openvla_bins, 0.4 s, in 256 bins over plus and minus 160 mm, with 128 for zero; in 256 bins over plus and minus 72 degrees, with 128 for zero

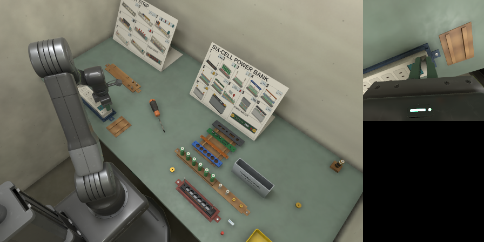R -366 -70 1315, -1 54 84, 47 74 -48, 13. Base. Camera 1944, 1 -54 -84

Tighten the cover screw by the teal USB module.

128 128 128 128 82 57 29 128 128 128
